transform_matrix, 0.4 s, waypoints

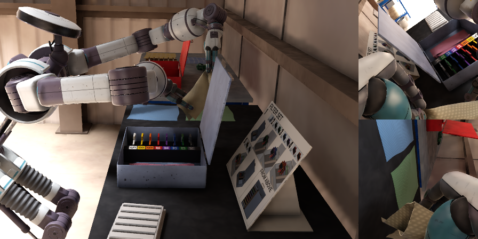R 713 86 984, 82 -1 -57, 0 100 -1, 36, tips 21 31 153, 30 86 154, 6 88 154. L 799 93 1151, 0 0 -100, 2 100 0, 0, tips 21 -51 151, 29 -69 154, 6 -67 152. Base. Camera 593 -1654 1535, 4 94 -34, 100 -3 3
right matrix: -0.572 0.004 0.820 0.713 -0.002 1.000 -0.006 0.086 -0.820 -0.005 -0.572 0.984; gripper: 0.036; thumb: 0.021 0.031 0.153; index: 0.030 0.086 0.154; middle: 0.006 0.088 0.154
left matrix: -1.000 0.017 -0.004 0.799 0.017 1.000 0.001 0.093 0.004 0.001 -1.000 1.151; gripper: 0.000; thumb: 0.021 -0.051 0.151; index: 0.029 -0.069 0.154; middle: 0.006 -0.067 0.152
base: 0.000 0.000 0.000

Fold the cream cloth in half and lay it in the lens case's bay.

right matrix: -0.573 0.004 0.820 0.713 -0.002 1.000 -0.006 0.086 -0.820 -0.005 -0.573 0.984; gripper: 0.028; thumb: 0.022 0.037 0.152; index: 0.030 0.082 0.154; middle: 0.006 0.086 0.154
left thumb: 0.025 -0.077 0.139; index: 0.029 -0.050 0.145; middle: 0.007 -0.061 0.150
